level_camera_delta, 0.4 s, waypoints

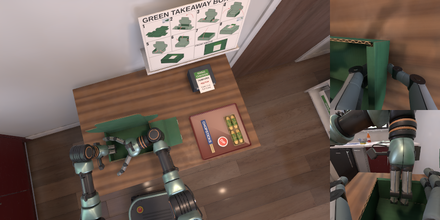R -255 1057 2, -90 18 -39, -40 -1 92, 126, tips 0 -89 137, 12 88 138, -12 85 140. L -277 1129 29, 28 96 7, -93 28 -24, 4, tips 0 11 143, 12 -10 147, -12 -11 146. Base. Camera 1147, 0 98 21, 100 0 0

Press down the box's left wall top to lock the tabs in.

R512469500489500493500t500500499i500500500m500511493 L500496502499500499503t500503500i500498500m500498500 B500500500
